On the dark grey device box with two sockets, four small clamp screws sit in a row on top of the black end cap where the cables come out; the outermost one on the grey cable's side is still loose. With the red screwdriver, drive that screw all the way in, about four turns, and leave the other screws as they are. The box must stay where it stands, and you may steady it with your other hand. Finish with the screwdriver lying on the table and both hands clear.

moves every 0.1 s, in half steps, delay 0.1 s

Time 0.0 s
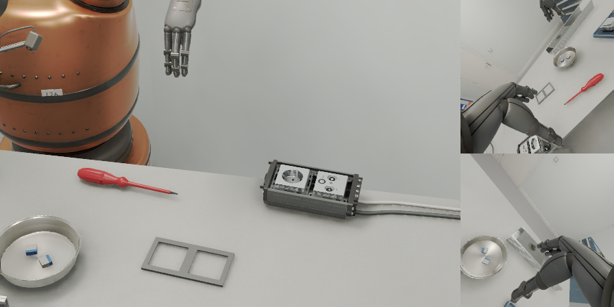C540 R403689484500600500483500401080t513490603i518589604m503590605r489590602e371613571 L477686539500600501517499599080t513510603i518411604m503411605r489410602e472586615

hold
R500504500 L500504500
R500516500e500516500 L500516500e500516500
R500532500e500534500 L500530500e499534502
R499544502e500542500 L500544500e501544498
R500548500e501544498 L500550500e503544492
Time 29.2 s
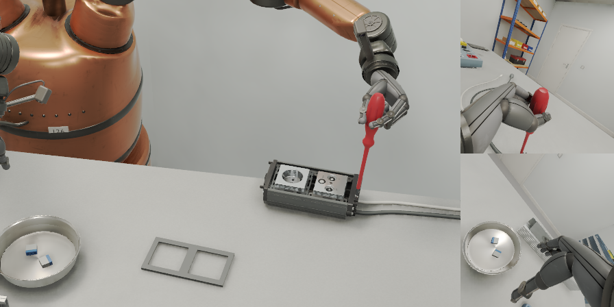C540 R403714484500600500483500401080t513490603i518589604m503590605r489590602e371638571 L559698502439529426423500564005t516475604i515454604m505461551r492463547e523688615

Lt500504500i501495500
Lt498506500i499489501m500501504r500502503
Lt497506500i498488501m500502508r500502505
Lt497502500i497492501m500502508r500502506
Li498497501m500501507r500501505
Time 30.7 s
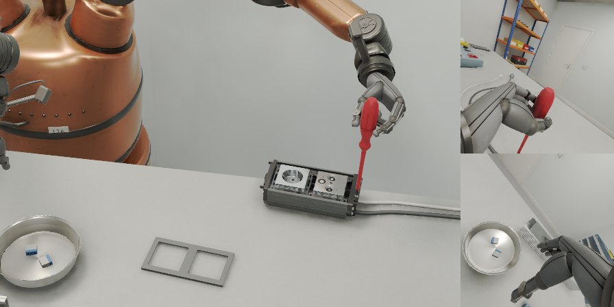C540 R403714484500600500483500401080t513490603i518589604m503590605r489590602e371638571 L557697500444530423419500559016t513481604i513441606m505464562r492467555e523685617

L491488499500452500500
L488492497499442502500
L488494499499432502500e449330447
L495490504500426500500e434356418
L499488504501420498500e438406406
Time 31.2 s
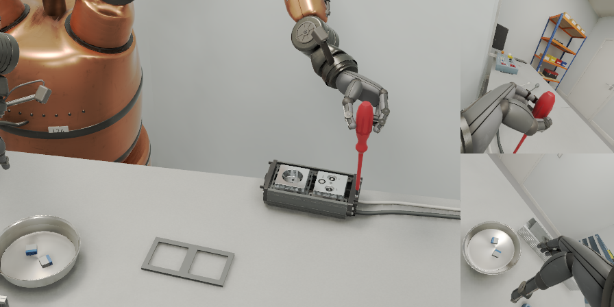C540 R403714484500600500483500401080t513490603i518589604m503590605r489590602e371638571 L556695500494529404400499506016t513481604i513441606m505464562r492467555e513649610

L497488501501414498500e452456403
L492494497500412500500e469502402
L489500495502412501500e479538397
L488504492502416504500e482560394
L489504491501424503500e476568395
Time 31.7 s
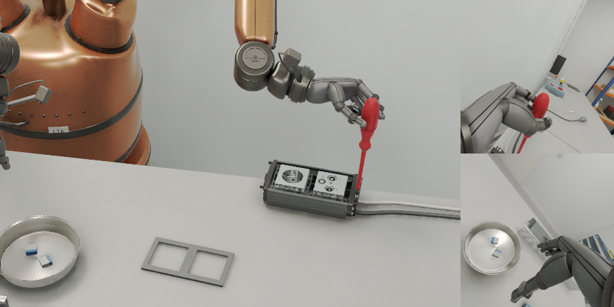C540 R403714484500600500483500401080t513490603i518589604m503590605r489590602e371638571 L558693501565529430427500432016t513481604i513441606m505464562r492467555e505650584

L489504491501436503500e471568406
L491506492501450503500
L496506495502468501500t500496501i500506500
L499504497
L500502500t500496500i500506499
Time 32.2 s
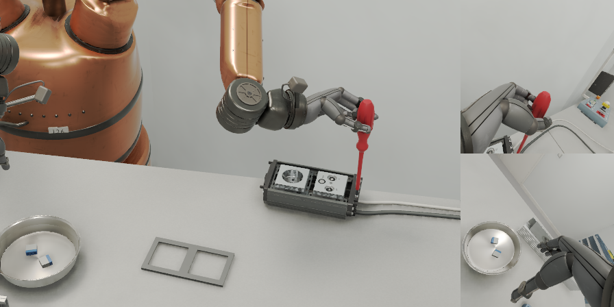C540 R403714483500600500483500401080t513490603i518589604m503590605r489590602e371638571 L557694500587530460458500409013t513480604i513444606m505464562r492467555e498662568

L502502501t500495500i501507500
L503504499t500492498i501508498
Lt502478492i504521491m500500498r500500498
L500504500t504466484i507532482m500500497
L500508500t504464481i506533479r500500497
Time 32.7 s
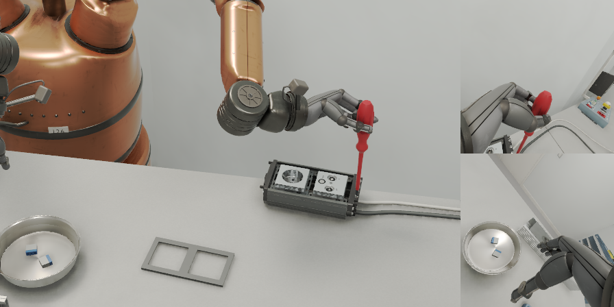C540 R403714484500600500483500401080t513490603i518589604m503590605r489590602e371638571 L558695500587529460458500409005t514474604i517451605m505463560r492466554e498663567

L502508501500508500500m500500498
L502510501500524500500i505529482m500500498r500500498
L503510502500540500500t502468483m500499498r500500498
L505510503500550500500i505527483r500500498
L504508501500560500500
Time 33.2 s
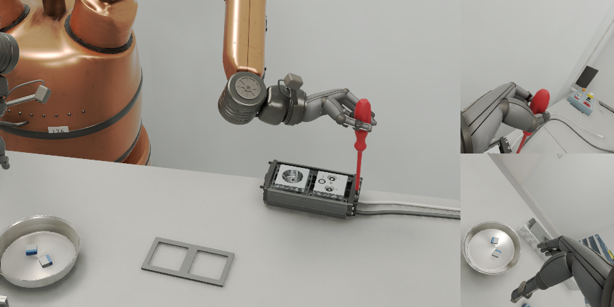C540 R403714484500600500483500401080t513490603i518589604m503590605r489590602e371638571 L558696500574528439436501423002t516472603i515455603m505460554r492466551e503655578

L504508501499568502500i505526484m500502500r500500498e525450586
L503508502499572502500e521456588
L504506501500574500500e517466583
L503506499502578501500r500499498
L503508499502578501500
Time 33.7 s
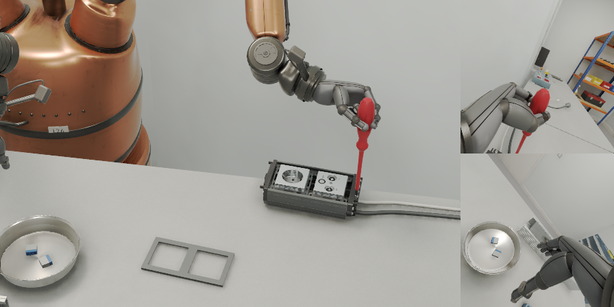C540 R403714484500600500483500401080t513490603i518589604m503590605r489590602e371638571 L558696499527528408404501472002t516472603i515455603m505460553r492466549e507645596

L502508501502574501500e549554585
L502510501502570501500e561598589
L506510502501564503500t501468484i505525485m500502500r500499499
L509510504502558501500
L514510507500554500500e528670516
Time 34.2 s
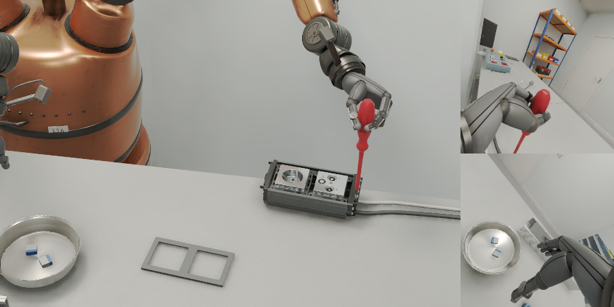C540 R403714484500600500483500401080t513490603i518589604m503590605r489590602e371638571 L556696498461530413409500541002t516473603i515456602m505460552r492465547e522672619

Re500500500 L512510508499548502500e510624478
L502510504499538502500e500578460
L499510502500522500500e496538473
Lt499467483r500499500e498510492
hold
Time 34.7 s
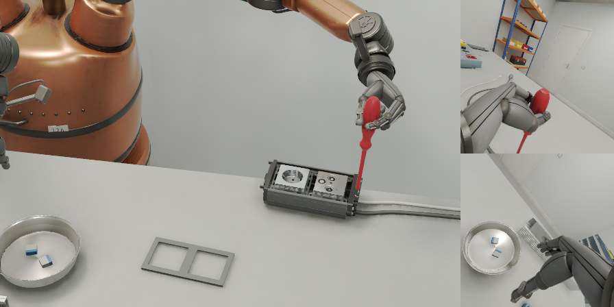C540 R403714484500600500483500401080t513490603i518589604m503590605r489590602e371638571 L557697500439529426423500563002t517473603i515456603m505460552r492465547e522689614

L500510500
hold
L500510500t499476490i503518491m500501500
L500508500t499493498i501506498m500500501
L502506501t500501500i500499500
L501506503502498501500t500503500i500497500
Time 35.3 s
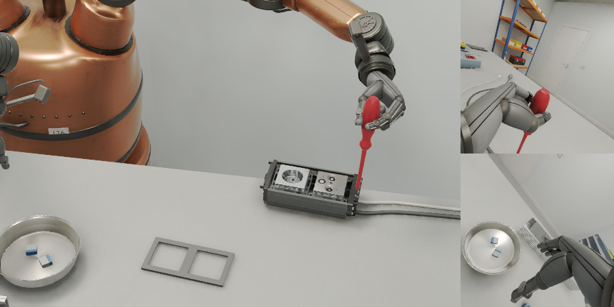C540 R403714484500600500483500401080t513490603i518589604m503590605r489590602e371639571 L557697500439529426423500564005t517475603i515454603m505460552r492464547e523689614

L501504503502494501500t500504500i500496500
L499498502500480500500
L497492501500466500500t499502500i499496500m500501501r500501501
L493490500500456500500t499500500i499498500
L489492498500450500500i499498500m500501501r500501502
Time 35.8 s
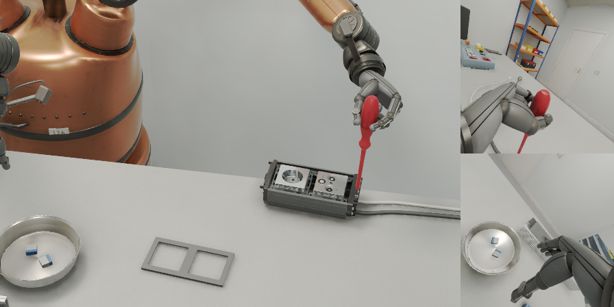C540 R403714484500600500483500401080t513490603i518589604m503590605r489590602e371639571 L557696500458530414410500544010t517478603i514449603m505461554r492464547e522676620

L489494498500444500500t499500500i500498501m500500502e452334453
L494492501498436499500i500498501m500500502r500500502e435354424
L499492504500430500500t499500501i500498501r500501502e432392411
L499488504500426500500t498501501i499497501m500500502r500501503e442436414
L494492501500422500500i499497501r500501503e457476414
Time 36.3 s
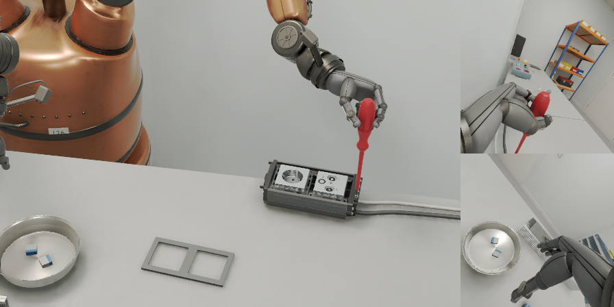C540 R403714484500600500483500401080t513490603i518589604m503590605r489590602e371639571 L557695500508529404400499492012t516478604i514447604m505461556r492465550e510645606

L491496496502418501500t498501500i499497500m500502504r500501504e471510406
L491500492502414501500i499498500m500501503
L489504491502418501500
L488506489501426503500m500500502r500500501
L489506491501440503500i500499500
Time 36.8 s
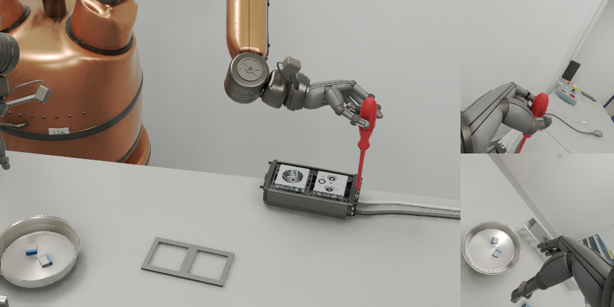C540 R403714484500600500483500401080t513490603i518589604m503590605r489590602e371639571 L558693501572529437434500425014t513479604i513443605m505463559r492466554e502649582

L493506493502454501500t499499500i500501500m500501503r500500501
L497504498500472500500t499496500i500504500
L500504500500490500500i500504500
Li500504500
L501504498i500502500
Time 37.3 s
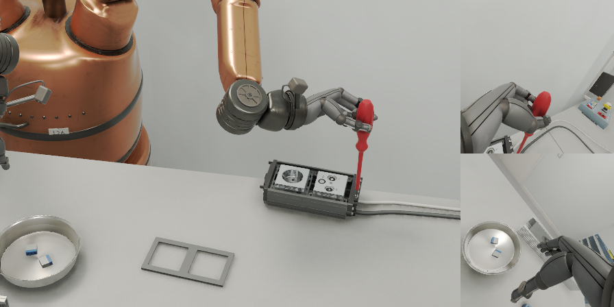C540 R403714484500600500483500401080t513490603i518589604m503590605r489590602e371639571 L557694501587529460458500409010t513477604i513445605m505464562r492466555e496661567

L502504497t502482494i503518493m500500498r500500499
L501504498t504468485i506531484m500500497r500500497
L502506501t505461478i508536477
L502510501500502500500t504463479i507533479m500500498
L502512501500512500500t503463479i506530481m500500498r500500498
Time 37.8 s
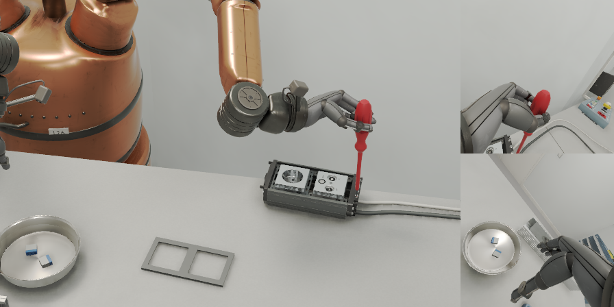C540 R403714484500600500483500401080t513490603i518589604m503590605r489590602e371639571 L558696500587529460458501409002t515473603i514453602m505462556r492466552e497662566

L503514499500528500500i506528482m500499498r500500498
L504514501500542500500r500500498
L505512503499552502500t502465480m500501500r500500498e528452569
L505512503499562502500e526448580
L504512501500568500500m500502500r500499498e521452581
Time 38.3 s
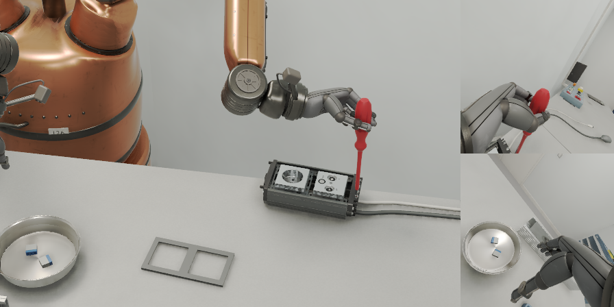C540 R403714484500600500483500401080t513490603i518589604m503590605r489590602e371639571 L558696500564528429426500433002t516472603i515455602m505460553r492466550e503650582

L504512501500572500500e517460579
L504510501500576500500e517472579
L504510501502578501500e524492576
L503514499501578503500t501465480i505526483m500502500r500499499e545528585
L501514498501574503500e562568591
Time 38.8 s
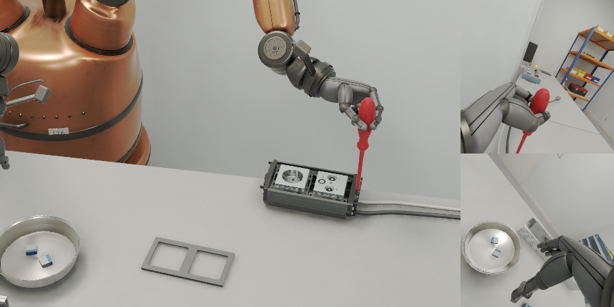C540 R403714484500600500483500401080t513490603i518589604m503590605r489590602e371639571 L557697499511529405401501489002t516472603i515455602m505460553r492465548e506643599

L504514501502566501500e568608593
L506514502502560501500
L511514505502552501500
L513514509502548501500e529668517
L510514507501544503500
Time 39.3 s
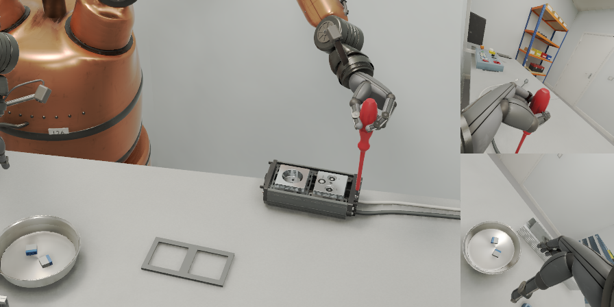C540 R403714484500600500483500401080t513490603i518589604m503590605r489590602e371639571 L557697499458530414410501544001t517472603i515455602m505460552r492465547e522673619

L503514502499540502500
L500514500499526502500
hold
L500514500
L500514500
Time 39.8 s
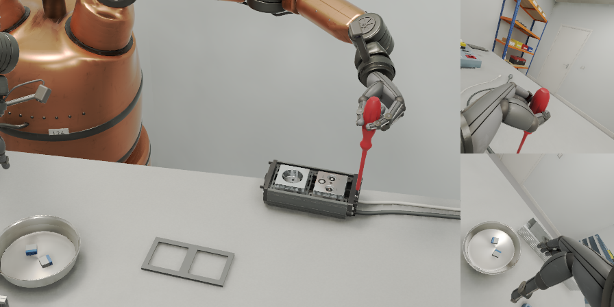C540 R403714484500600500483500401080t513490603i518589604m503590605r489590602e371639571 L557697500439529426423500563001t517472603i515455602m505460553r492465547e522691613

hold
L498514499e499492504
Lt499465480m500502500r500499499e502478501
Le502472501
Re501496498 Le500470500
Le498470499
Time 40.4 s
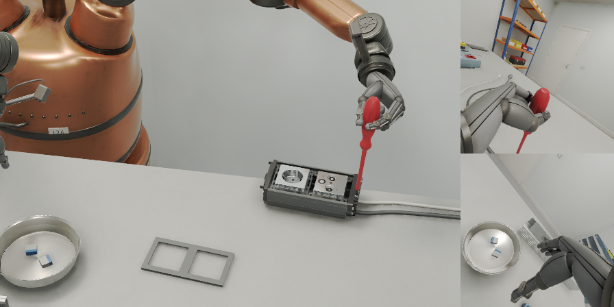C540 R403714484500600500483500401080t513490603i518589604m503590605r489590602e371638571 L557697500439529426423500564001t517472603i515455602m505460552r492464547e523687614

L501512498e497474498
Le497472493
Le496468492
L498512499e496472492
Le494476494
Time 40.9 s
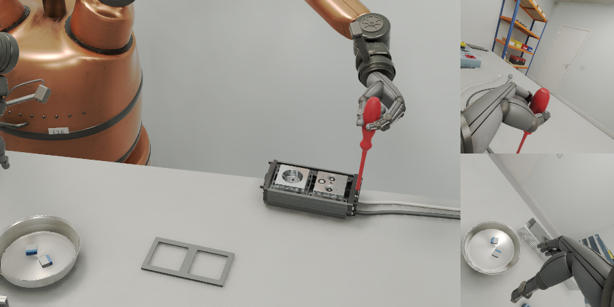C540 R403714484500600500483500401080t513490603i518589604m503590605r489590602e371639571 L557697500439529426423500564001t517472603i515455602m505460552r492464546e522676612

Le494474491
L500512500500500500500e494476491
hold
hold
Lt500466480i504524485m500501500
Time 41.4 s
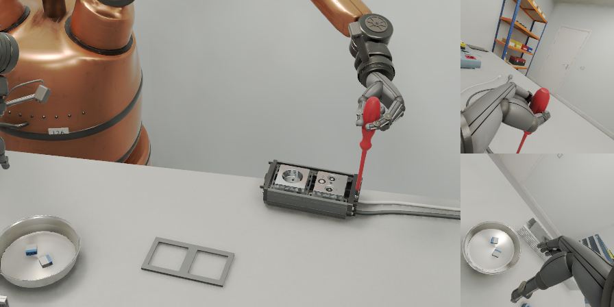C540 R403714484500600500483500401080t513490603i518589604m503590605r489590602e371639571 L557697500439529426423501563001t517472603i515455602m505460552r492464546e521671610

L500508500t498482493i501513494
L502504501t500501500i500500501m500500501
L502502501t500502500i500498500
L501502503502494501500t500503500i501497500m500500501
L499500502500482500500
L496496502500468500500i500498500m500501501r500500501
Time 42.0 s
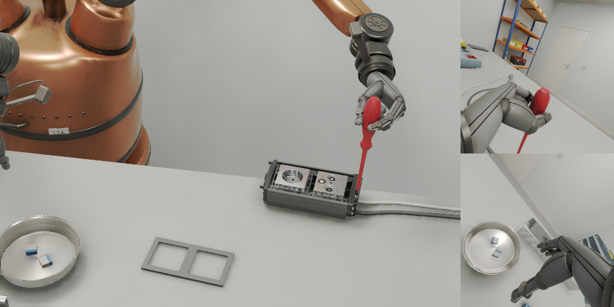C540 R403714484500600500483500401080t513490603i518589604m503590605r489590602e371639571 L557697500442529424420500560007t517476603i515451603m505460553r492464546e521670613

L496494502502452501500t499501500
L493492503502440501500
L492494504502432501500m500500501e507532526
L493494503502428501500e501502488
L494492498500424500500m500500501r500501501e490460443
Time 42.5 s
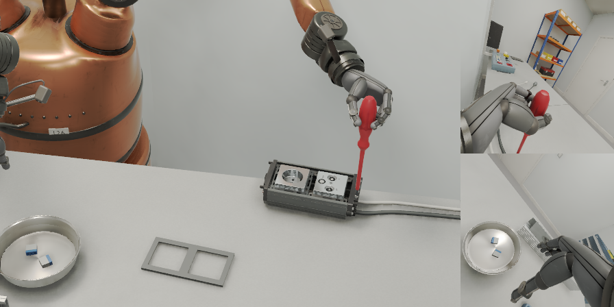C540 R403714484500600500483500401080t513490603i518589604m503590605r489590602e371639571 L557696500488530405401499513009t516477603i515450603m505461554r492464547e521672621

L492490497501418498500e479442405
L492490497499414497500
L493494496498412499500m500500501
L495500497500414500500
L493500496502422501500i500499501m500501501r500500501
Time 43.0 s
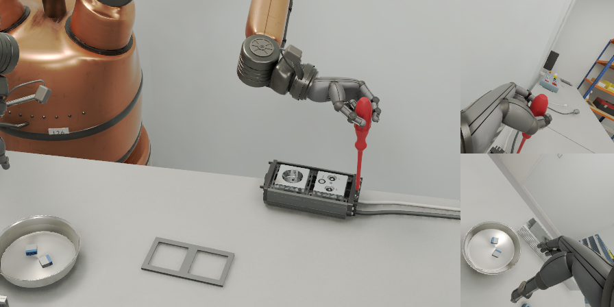C540 R403714484500600500483500401080t513490603i518589604m503590605r489590602e371639571 L557694500558529424420499440009t516477603i515450603m505461555r492465548e515668591

L494500494502434501500
L496502495500448500500
L497502498500464500500t496499501i498499501m500502507r500502507
L500502500
L502502501t497503501i499501501
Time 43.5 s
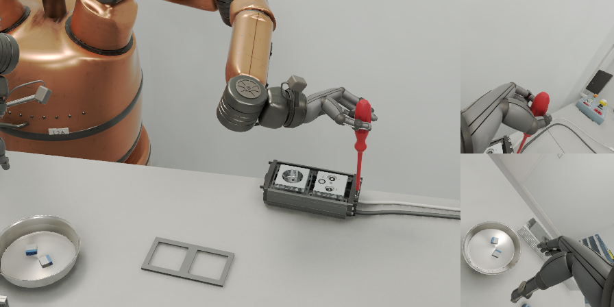C540 R403714484500600500483500401080t513490603i518589604m503590605r489590602e371639571 L557694500587530460458500409009t515477604i514447605m505463559r492466552e504675570

L502502501t501489497i502512496m500500501r500500501
L501502498t504473489i505527487m500500498r500500498
L501502498t505460478i507535476
L503504499t505461479i507533478m500500497r500500497
L502510501t505462479i507532479m500500498
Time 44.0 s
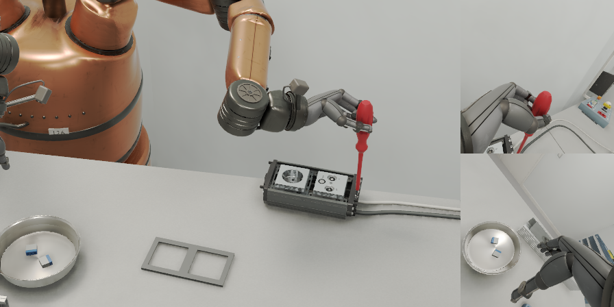C540 R403714484500600500483500401080t513490603i518589604m503590605r489590602e371639571 L558695500587530460458500409002t515473603i514454603m505464556r492467554e504675570

L502512501500508500500t504464479i506528481m500499498r500500498e513510513
L503516499500522500500i506527482r500500498
L504516501500538500500t502465480m500501500r500500498
L506514502500550500500
L508514503500558500500m500502500r500500498
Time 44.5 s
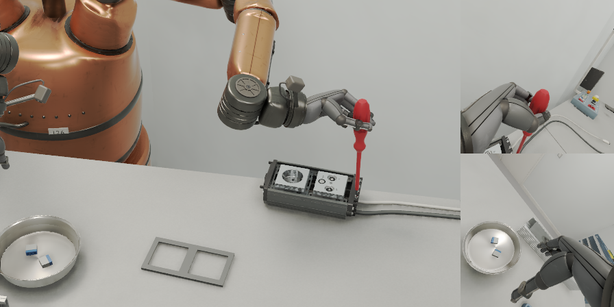C540 R403714484500600500483500401080t513490603i518589604m503590605r489590602e371639571 L558696500577529443441501420001t517472602i515456602m505460553r492466550e512672582

L506514502499566502500
L506514502499572502500e533474613
L506514502500574500500i505526483r500499499e525484610
L506514499502576501500e519496601
L506514499501578503500
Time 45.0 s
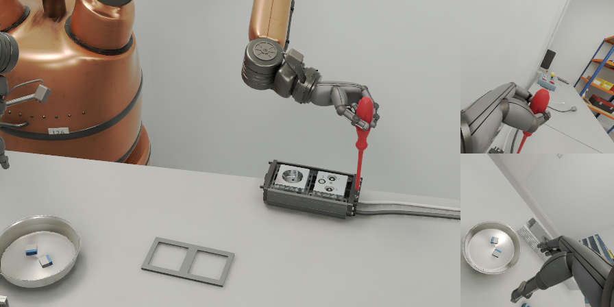C540 R403714484500600500483500401080t513490603i518589604m503590605r489590602e371639571 L558696500529529409404501470001t517472602i515456602m505460553r492466549e519665610

L507514500499578502500
L507514500499574502500r500499499
L504514501499570502500
L503514499499566502500
L504514501500558500500
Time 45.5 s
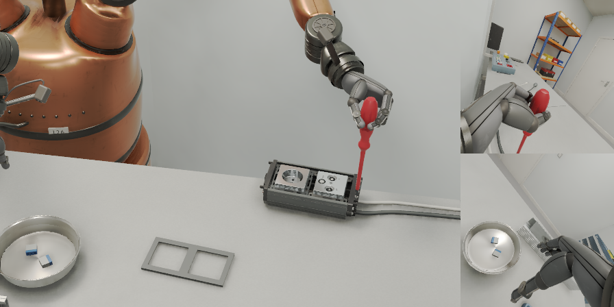C540 R403714484500600500483500401080t513490603i518589604m503590605r489590602e371639571 L557697500465529411407501537001t517472602i515456602m505460552r492465547e521672619

L503514499502548501500
L501514498501534503500
hold
hold
L497514501502502501500
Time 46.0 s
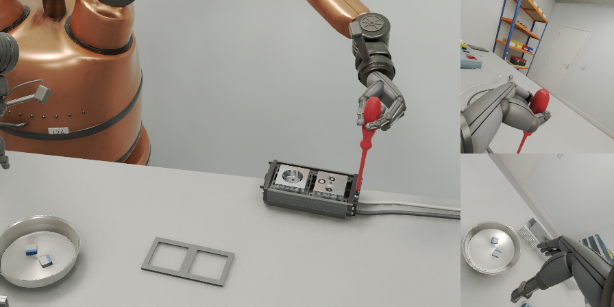C540 R403714484500600500483500401080t513490603i518589604m503590605r489590602e371639571 L557697500440529426422501563001t517472602i515456602m505460552r492465547e522677613

hold
Lt500465479r500499499
L500512500t499479491i502515492m500501500
L500508500t500498500i500502500m500500501r500501500
L500506500t500502500i500498500r500501501
L501504503502498501500t500503500i500497500
L501502503500490500500i500498500
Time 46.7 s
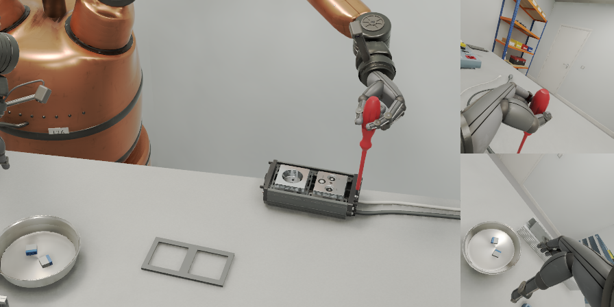C540 R403714484500600500483500401080t513490603i518589604m503590605r489590602e371639571 L557697500439530426423500563006t518475603i515454603m505460553r492465547e522676613

L499496502499476502500
L496492502499460502500t499501500i500497500m500501501r500500501
L492490502500444500500
L492492502500434500500
L492494502502426501500i499499501m500500501
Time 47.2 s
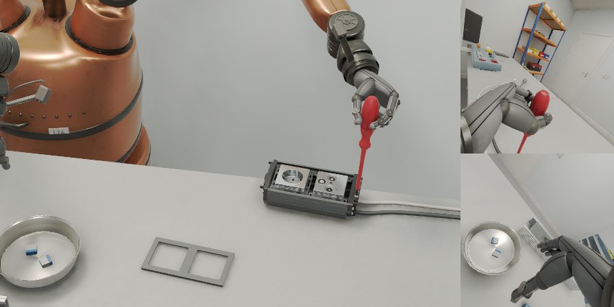C540 R403714484500600500483500401080t513490603i518589604m503590605r489590602e371639571 L557696500469529409405500532009t517477603i515450603m505461554r492465548e520667621

L493494500502420501500t499500501i499498501m500501502r500501501e477436444
L491492499500414500500i499498501m500500502r500501502
L492492497500410500500t498501501i499498501m500501503
L492494497500410500500i500499500
L493498496502414501500t499500500r500500501
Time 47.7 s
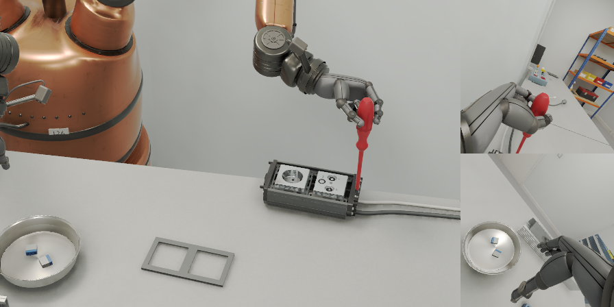C540 R403714484500600500483500401080t513490603i518589604m503590605r489590602e371639571 L557694500542529414410499456011t516478604i514447604m505462557r492466550e514659598

L494500494502420501500t499500500i500499500m500500501r500500501
L493500493502430501500m500500501r500500502e457556385
L493502496500446500500i499498501
L497504498500462500500t498497501i499501501m500501505r500500504
L498502499500480500500
